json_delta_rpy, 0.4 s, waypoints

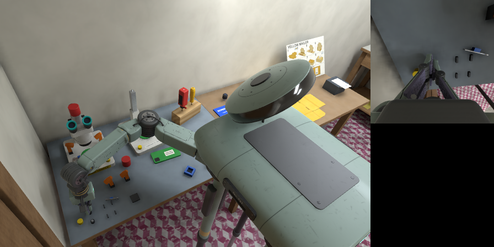R 417 531 32, 0 1 -100, -18 -98 -1, 0. Base. Camera -194 498 1036, 59 -41 -69, -52 -85 6

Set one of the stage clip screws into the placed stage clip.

{"arm": {"position": {"x": -0.4, "y": -0.8, "z": 0.6}, "rotation": {"roll": -0.7, "pitch": -0.2, "yaw": 0.0}, "grip": 0.19}, "base": {"forward": -0.1, "left": -0.2, "turn_left": 0.0}}
